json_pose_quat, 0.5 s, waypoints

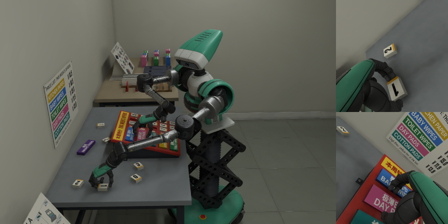R 454 97 114, 23 -14 -96, 90 -34 26, 49, tips 15 14 124, 24 78 125, 6 79 126, -10 41 58, -22 40 53. L 723 351 25, -1 0 -100, -93 37 1, 50, tips 15 -14 124, 24 -79 125, 6 -79 126, -10 -40 66, -22 -39 60. Base. Camera 866 1667 967, -31 -86 -41, -94 35 -2
{"right": {"position": [0.454, 0.097, 0.114], "rotation": [0.125, 0.817, 0.561, 0.053], "gripper": 0.049, "thumb": [0.015, 0.014, 0.124], "index": [0.024, 0.078, 0.125], "middle": [0.006, 0.079, 0.126], "ring": [-0.010, 0.041, 0.058], "little": [-0.022, 0.040, 0.053]}, "left": {"position": [0.723, 0.351, 0.025], "rotation": [0.003, 0.560, -0.828, -0.003], "gripper": 0.050, "thumb": [0.015, -0.014, 0.124], "index": [0.024, -0.079, 0.125], "middle": [0.006, -0.079, 0.126], "ring": [-0.010, -0.040, 0.066], "little": [-0.022, -0.039, 0.060]}, "base": [0.000, 0.000, 0.000]}

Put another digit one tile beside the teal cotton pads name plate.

{"right": {"position": [0.496, 0.035, 0.150], "rotation": [0.108, 0.811, 0.574, 0.044], "gripper": 0.056, "thumb": [0.015, 0.011, 0.124], "index": [0.024, 0.082, 0.125], "middle": [0.006, 0.082, 0.126], "ring": [-0.010, 0.040, 0.063], "little": [-0.021, 0.040, 0.058]}, "left": {"position": [0.723, 0.351, 0.022], "rotation": [0.002, 0.561, -0.828, -0.004], "gripper": 0.028, "thumb": [0.015, -0.023, 0.124], "index": [0.024, -0.073, 0.125], "middle": [0.006, -0.072, 0.125], "little": [-0.021, -0.039, 0.059]}}
